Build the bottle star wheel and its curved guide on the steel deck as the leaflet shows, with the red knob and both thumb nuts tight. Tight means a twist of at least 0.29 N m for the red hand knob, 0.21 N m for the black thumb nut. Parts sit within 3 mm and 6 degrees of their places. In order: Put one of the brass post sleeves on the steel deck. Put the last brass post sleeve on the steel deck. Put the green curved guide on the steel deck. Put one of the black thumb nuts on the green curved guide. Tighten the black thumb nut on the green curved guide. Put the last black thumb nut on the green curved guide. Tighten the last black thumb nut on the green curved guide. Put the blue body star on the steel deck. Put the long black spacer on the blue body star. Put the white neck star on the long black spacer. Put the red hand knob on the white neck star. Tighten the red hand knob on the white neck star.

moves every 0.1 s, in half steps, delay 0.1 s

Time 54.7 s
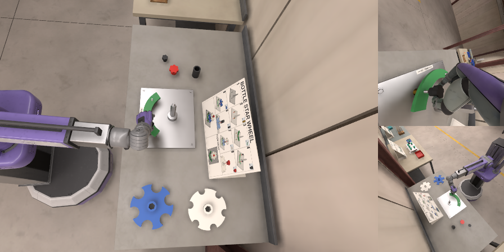C571 R480738331539591516460501592009t515525622i516566623m507532570r492528565l483531556e450692301

R499508499
R499508499
R499508499
R499508499
R499508499
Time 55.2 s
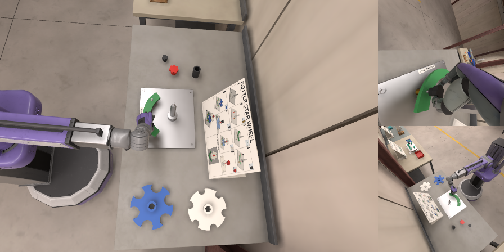C571 R480741331539591516460501592009t515525622i516566623m507532570r492528565l483531556e450694301

R499508499
R499508499
hold
R499498499t503512497
hold
hold
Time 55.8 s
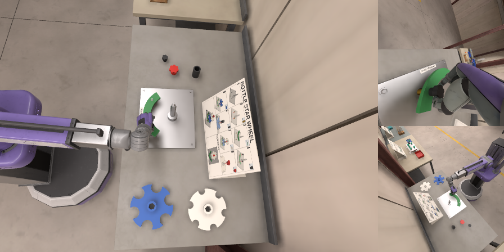C571 R480743331539591516460501592009t515525622i516567623m507532570r492528565l483531556e450696300

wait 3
Rt502510497i501489498
Rt501504499i501496499r500500499
Rt500499500i500501500r499500500l501500500
Rr499500500l499500500
Rt500499500i500501500r500500499l499500500
Rt500499500r501500500l500500501
Rt500497500i500502500l501500500
Rt500494500i500506500m500500503r500500503l501500502
Rt500495500i499507500m500502510r499501506l500499506
Rm500501508r499500506l499501507
Rm500500508r499502509l500500508
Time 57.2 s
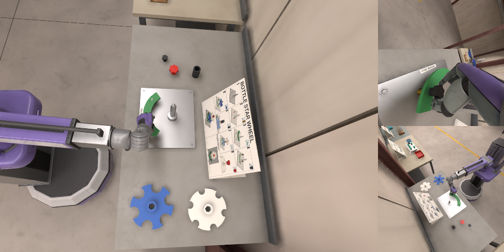C571 R480743331539591516460501592019t515519622i515574623m507532573r492528568l483530558e450696301

Ri500501500m499503508l500502508
R496498496i500501500r500502505l500501506
R472498486499500504500r500501502
R455496473498500509500m500501503r500501501l500501502
R496496462499500507500l500501502
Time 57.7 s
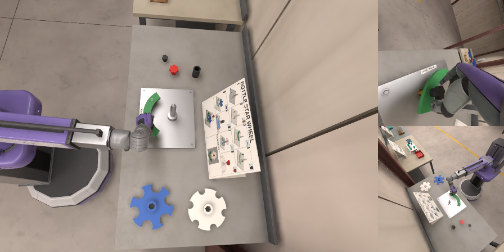C571 R478743330538591516460501591023t515518622i515577623m506536585r492531577l482532569e448696300

R559498461
R574500510
R553500566499502499500
R495502578i498484501
R434500553i500495500
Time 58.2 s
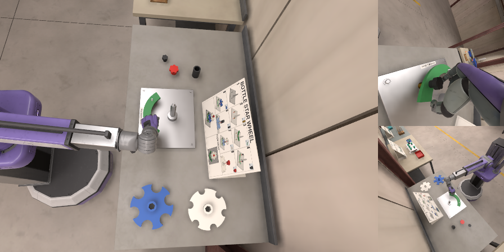C571 R486742331534593515459500591025t515518622i515581623m506536586r491531578l482532570e458695301

R421498489i500499500
R445498432
R503494422t511511499
R565498445t504504499i500501500
R577500507t501501500
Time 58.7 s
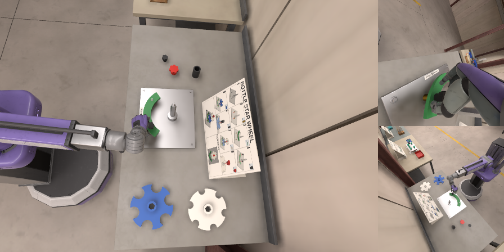C571 R475742326535592515460500592024t515517622i515576623m506536587r491532578l482532570e447695297

R552500565
R495502578i498485501
R434500553t499500500i499494500
R420496490i500499500
R445496432t504505500
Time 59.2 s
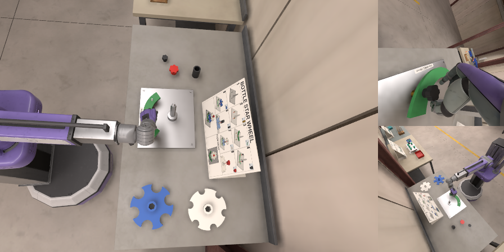C571 R480743337535593515460501592028t511513622i515576623m506536587r491532578l482532570e452695306

R504494423t509511499
R563500444
R577502507t501501500
R555500565t499499500
R496502577t499499500i498485501
